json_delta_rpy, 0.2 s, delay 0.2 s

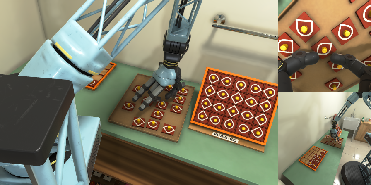R 554 -304 43, -4 7 -100, -54 84 8, 22, tips 0 -24 158, 30 124 157, 0 22 160, -30 125 157. Camera -282 -245 772, 76 4 -64, 9 -100 4

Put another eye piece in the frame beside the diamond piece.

{"arm": {"position": {"x": -0.4, "y": 0.8, "z": -11.4}, "grip": 0.08, "thumb": {"thumb_x": 0.0, "thumb_y": 1.0, "thumb_z": 0.0}, "middle": {"middle_x": 0.0, "middle_y": -2.0, "middle_z": 0.0}}}
